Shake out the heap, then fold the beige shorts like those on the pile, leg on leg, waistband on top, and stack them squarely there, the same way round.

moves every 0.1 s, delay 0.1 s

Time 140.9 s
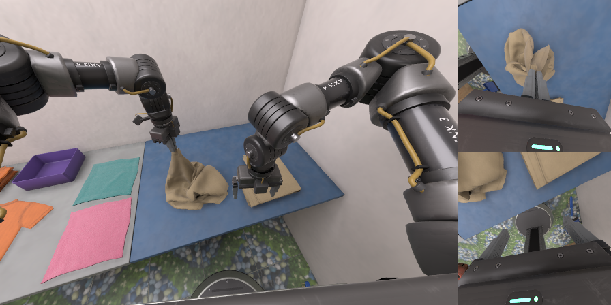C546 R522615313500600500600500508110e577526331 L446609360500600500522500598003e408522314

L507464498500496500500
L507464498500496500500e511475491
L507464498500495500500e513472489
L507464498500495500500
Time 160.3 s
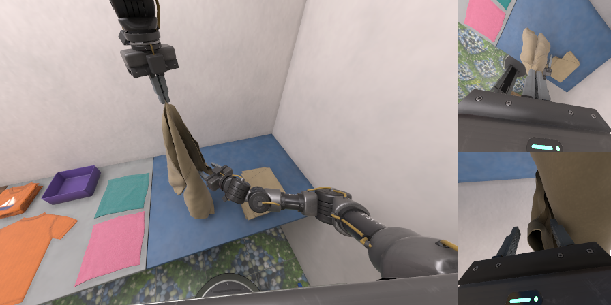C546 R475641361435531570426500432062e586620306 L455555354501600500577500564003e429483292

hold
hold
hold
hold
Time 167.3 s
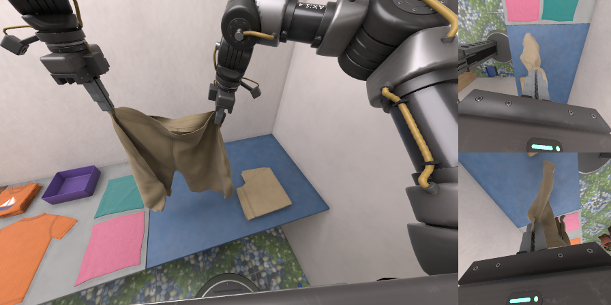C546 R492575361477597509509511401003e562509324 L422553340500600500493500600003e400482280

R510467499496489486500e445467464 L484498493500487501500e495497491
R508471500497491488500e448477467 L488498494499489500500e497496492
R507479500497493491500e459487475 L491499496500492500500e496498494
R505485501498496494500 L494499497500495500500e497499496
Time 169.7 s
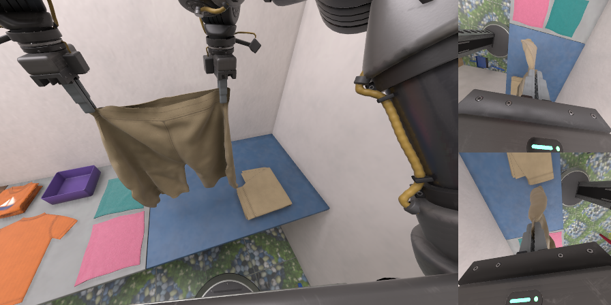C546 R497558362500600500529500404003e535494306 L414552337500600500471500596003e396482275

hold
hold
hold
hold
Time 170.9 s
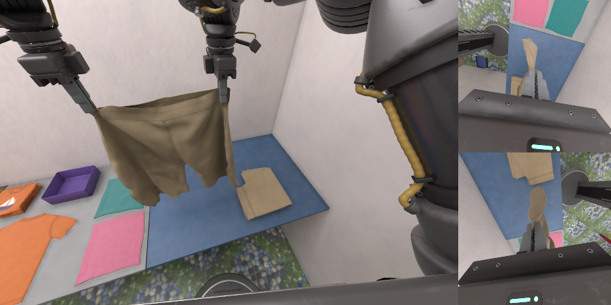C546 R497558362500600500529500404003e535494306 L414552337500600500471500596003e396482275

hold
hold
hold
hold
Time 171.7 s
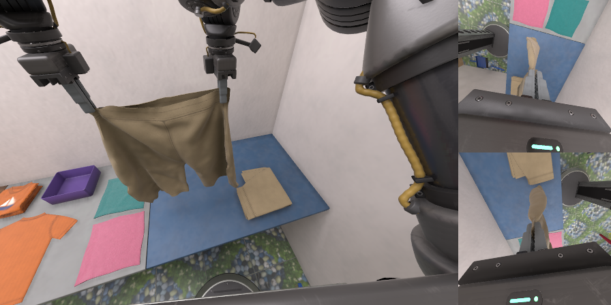C546 R497558362500600500529500404003e535494306 L414552337500600500471500596003e396482275

R499489509 L491470527
R499493506 L493473526
hold
L501497503
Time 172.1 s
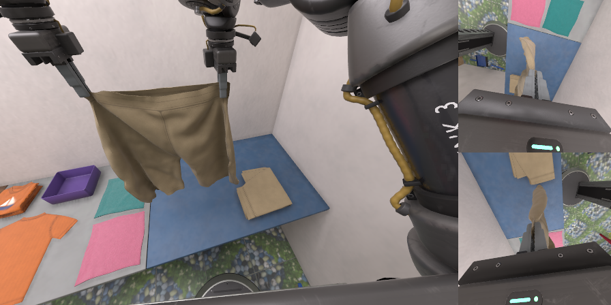C546 R497555364500600500529500404003e531495305 L411544344501600500471501596003e407480280

hold
hold
hold
hold
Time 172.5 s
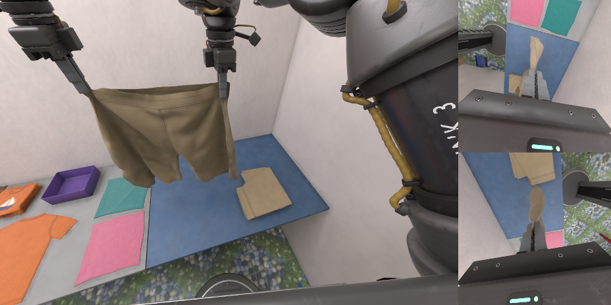C546 R497555365500600500529500404003e530495305 L411543345500600500471500596003e408480281

hold
hold
hold
hold
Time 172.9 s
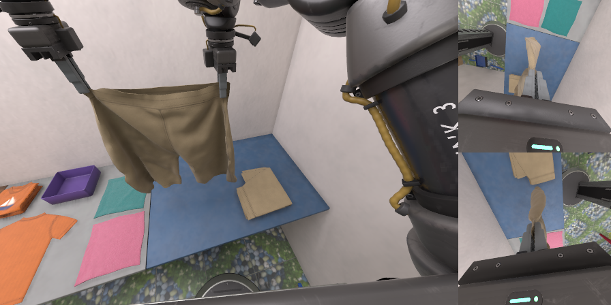C546 R497555365500600500529500404003e530495305 L411543345500600500471500596003e408480281

hold
hold
hold
hold
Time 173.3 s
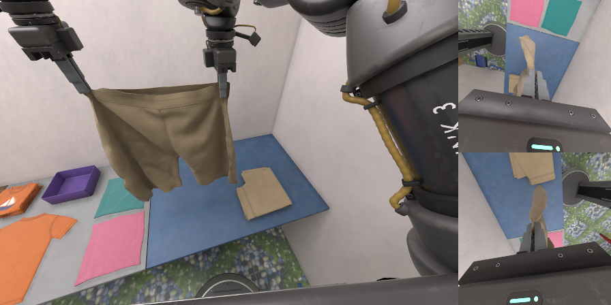C546 R497555365500600500529500404003e530495305 L411543345500600500471500596003e408480281

hold
hold
hold
hold
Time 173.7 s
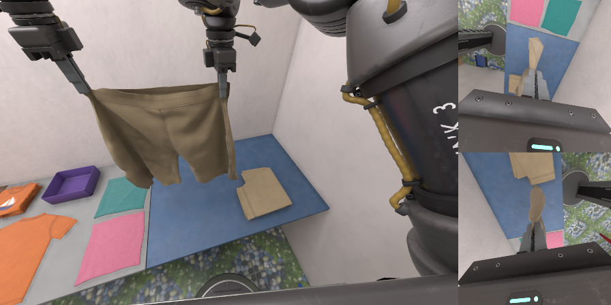C546 R497555365500600500529500404003e530495305 L411543345500600500471500596003e408480281

hold
hold
hold
hold
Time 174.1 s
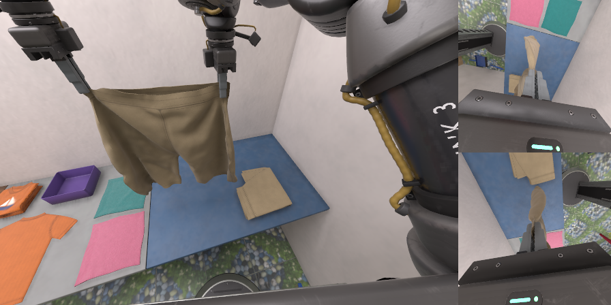C546 R497555365500600500529500404003e530495305 L411543345500600500471500596003e408480281

hold
hold
hold
hold
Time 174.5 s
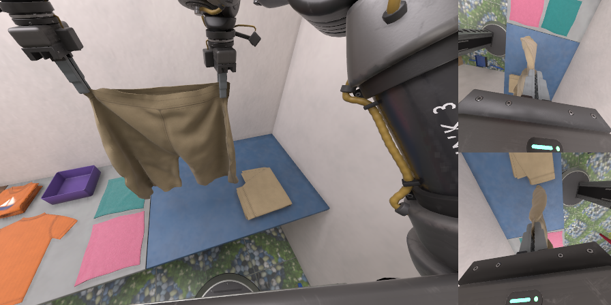C546 R497555365500600500529500404003e530495305 L411543345500600500471500596003e408480281

hold
hold
hold
hold
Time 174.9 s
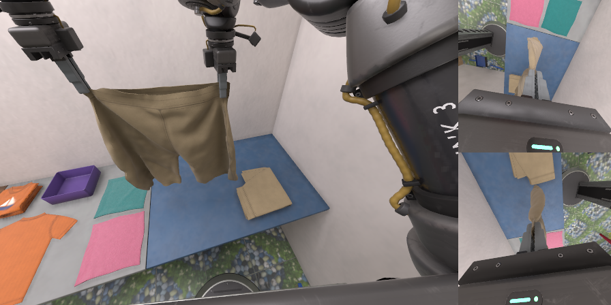C546 R497555365500600500529500404003e530495305 L411543345500600500471500596003e408480281

hold
hold
hold
hold
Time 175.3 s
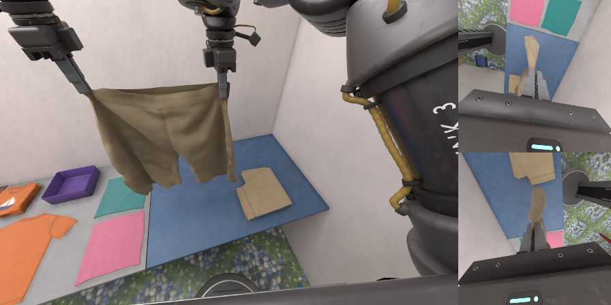C546 R497555365500600500529500404003e530495305 L411543345500600500471500596003e408480281

hold
hold
hold
hold
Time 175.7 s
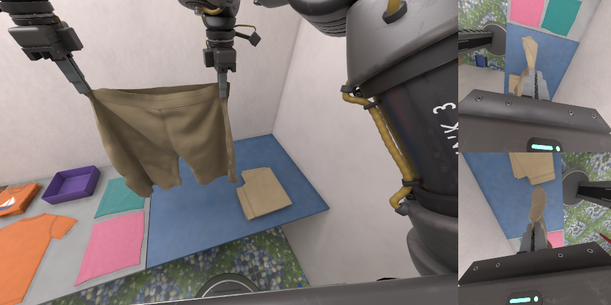C546 R497555365500600500529500404003e530495305 L411543345500600500471500596003e408480281

hold
hold
hold
hold
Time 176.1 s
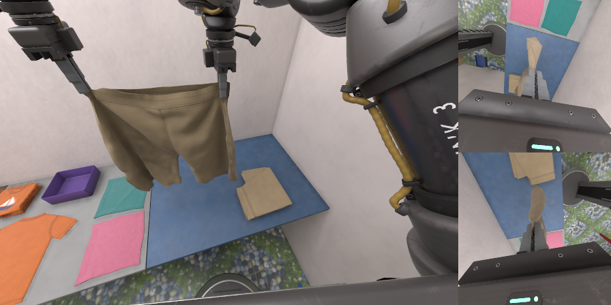C546 R497555365500600500529500404003e530495305 L411543345500600500471500596003e408480281

hold
hold
hold
hold
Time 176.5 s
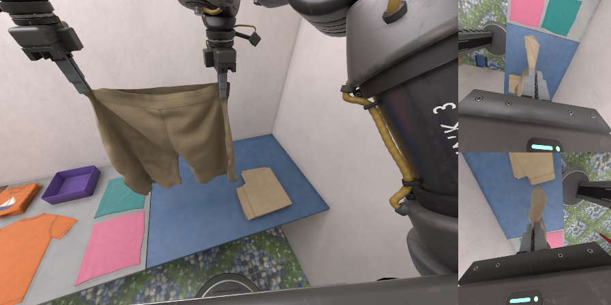C546 R497555365500600500529500404003e530495305 L411543345500600500471500596003e408480281

hold
hold
hold
hold
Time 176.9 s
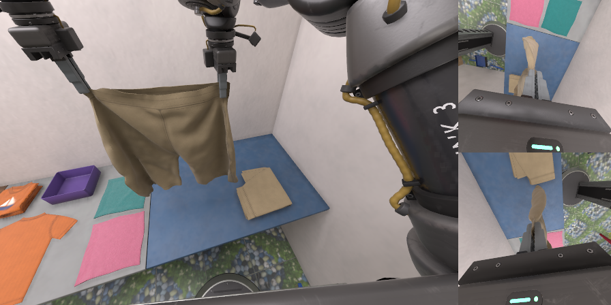C546 R497555365500600500529500404003e530495305 L411543345500600500471500596003e408480281

hold
hold
hold
hold
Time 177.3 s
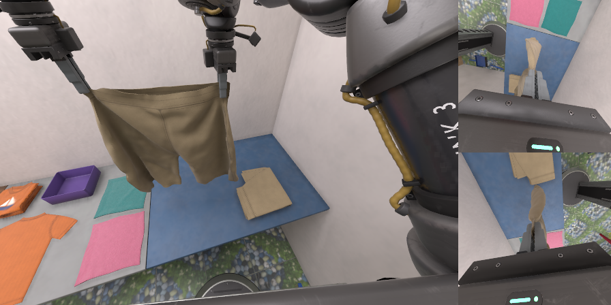C546 R497555365500600500529500404003e530495305 L411543345500600500471500596003e408480281

hold
hold
hold
hold
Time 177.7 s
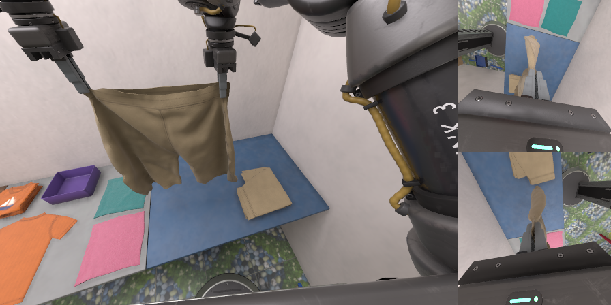C546 R497555365500600500529500404003e530495305 L411543345500600500471500596003e408480281

hold
hold
hold
hold
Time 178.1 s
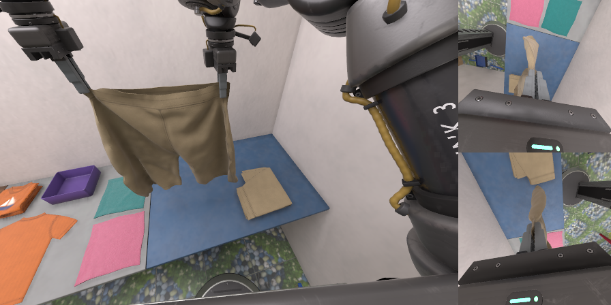C546 R497555365500600500529500404003e530495305 L411543345500600500471500596003e408480281

hold
hold
hold
hold
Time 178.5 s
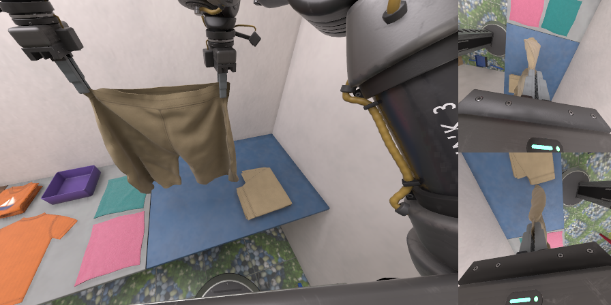C546 R497555365500600500529500404003e530495305 L411543345500600500471500596003e408480281

hold
hold
hold
hold
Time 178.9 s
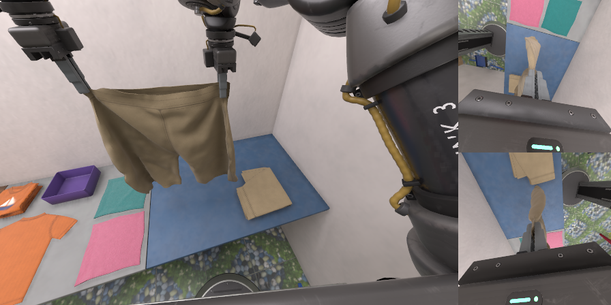C546 R497555365500600500529500404003e530495305 L411543345500600500471500596003e408480281

hold
hold
hold
hold
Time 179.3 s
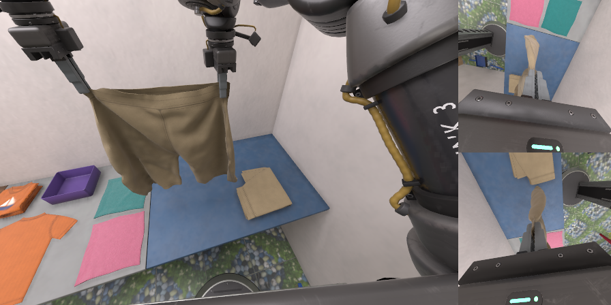C546 R497555365500600500529500404003e530495305 L411543345500600500471500596003e408480281

hold
hold
hold
hold
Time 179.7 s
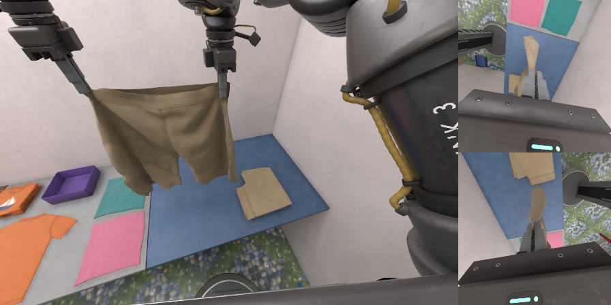C546 R497555365500600500529500404003e530495305 L411543345500600500471500596003e408480281

hold
hold
hold
hold
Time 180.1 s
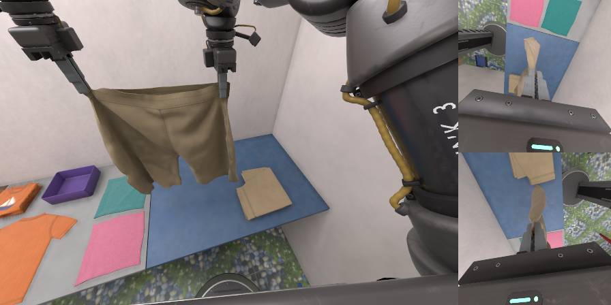C546 R497555365500600500529500404003e530495305 L411543345500600500471500596003e408480281

hold
R500500501501500500500 L499500501501500501500
R500501504503500501500 L499502503503500502500
R499504508506500501500 L498504506506500502500
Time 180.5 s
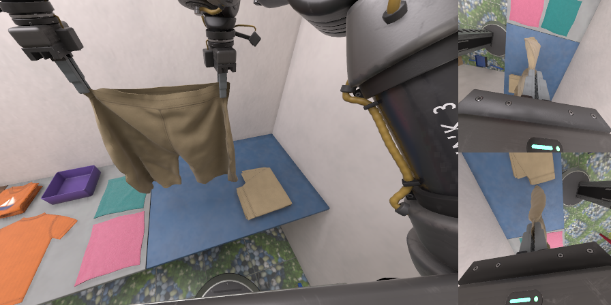C546 R497555365500600501529501404003e530495305 L411543345500600500471500596003e408480281

R498505511509500502500 L498505508508500503500
R497506514511500503500 L497506511511500503500
R497506517513499504500 L497508514514500504500
R497506519515499504500 L497509515515500504500
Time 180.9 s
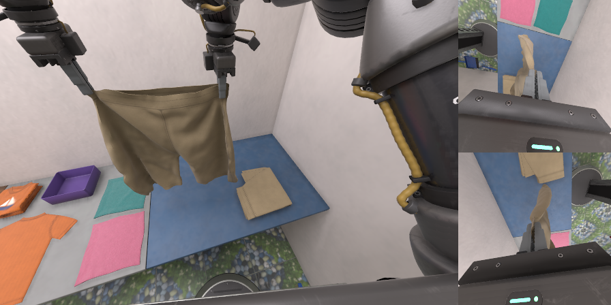C546 R496558369497599510529511405003e536494307 L410546348496599509472490595003e402481279

R496506520515500505500 L497508515515500504500
R495506520515500505500 L497508515515500504500
R496506519515500505500 L497508515515500504500
R496506519515500504500 L497508515515500505500e480513500
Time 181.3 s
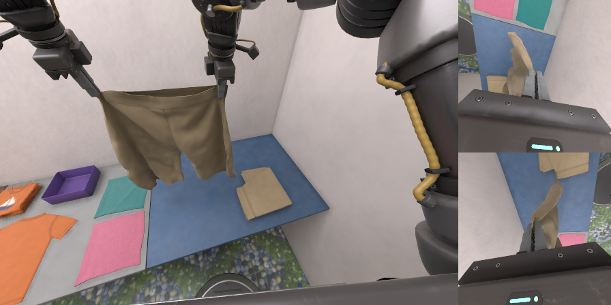C546 R494560376492595529528530409003e546495311 L409549354491595528473470591003e393484276

R496506519515500504500 L497508515515500505500
R495506519515500505500 L497508515515500504500e481516503
R495506519515500505500 L496508515514500504500e483516503
R496505518514500505500 L496508515514500504500
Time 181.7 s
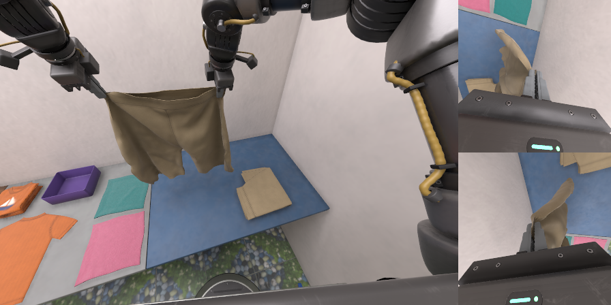C546 R492563383487588546526548416003e552496314 L408553360486587546475452584003e386489276

R496505518514500504500 L497507514514500505500
R498504516513500504500 L498506512513500504500
R498504514511500503500 L499504510512500503500e491512504
R499503509508500503500 L499503507509500502500e491512505
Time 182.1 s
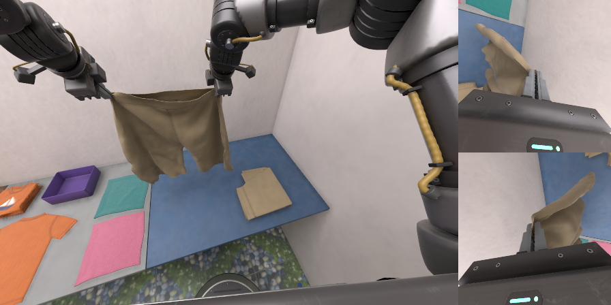C546 R491565390482577561522564426003e555499316 L407556366481577561478436574003e382493277

R499501506506500502500 L499502505506500502500e493511505
R499500503
hold
hold
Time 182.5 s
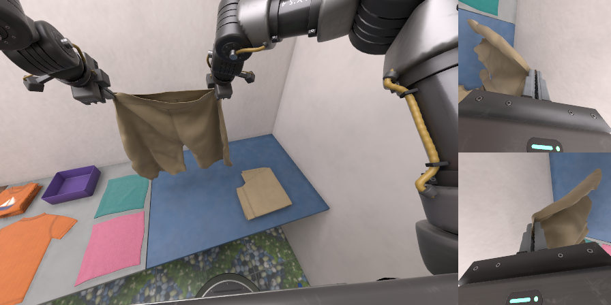C546 R490566393480571567521570432003e556500318 L406557368479571567480429568003e379497279

hold
L500499499
hold
hold
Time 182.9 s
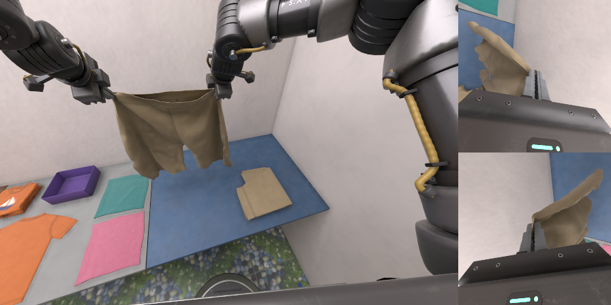C546 R490566394480571567521570432003e556500318 L406557368479571567480429568003e379497279

hold
R502499498 L501499499 B501500501
R503499496 L502499497 B503500502
R503499495 L503499496 B504500504
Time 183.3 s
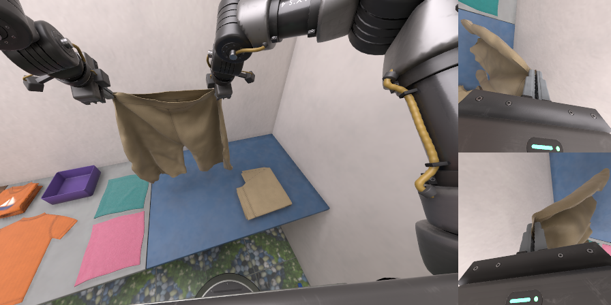C546 R490566393480571567521570432003e556500318 L406557368479571567480430568003e379497279

R504500494 L503500495 B506500505
R504500493 L504500494 B507500507
R506499491501501500500 L505500493500501500500 B509500508
R508500489500502500500 L507499493 B510500509
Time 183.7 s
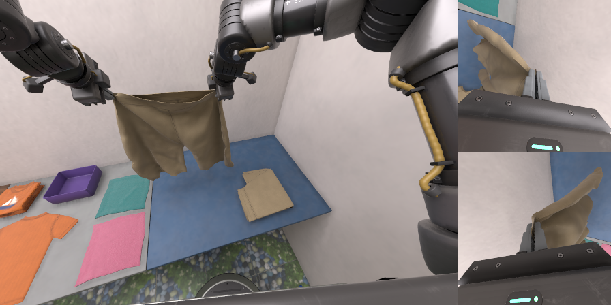C546 R491566391480571567521570432003e558499317 L407557367479571568480429568003e379497278

R511499487500502500500 L508499492500502500500 B512500509
R513500487500502500500 L511499491500502500500 B513500511
R514500486500502500500 L512500491500502500500 B514500512
R514500484500502500500 L513500490500502500500 B515500513
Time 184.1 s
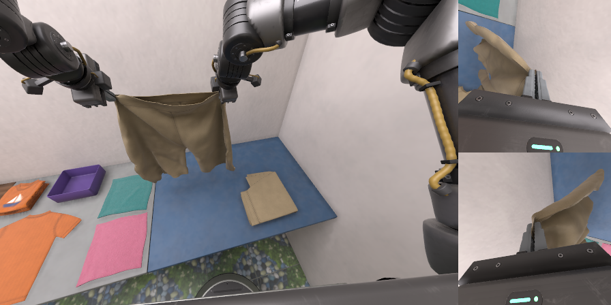C546 R495566387481571568519571432003e561497316 L410557364481571568482429568003e379496277

R515499483500502500500 L513500491500502500500 B516500513
R516499483500503500500 L514499490500502500500 B516500514
R518499482500503500500 L515499490500503500500 B517500514
R518500481500503500500 L516499489500503500500 B517500514
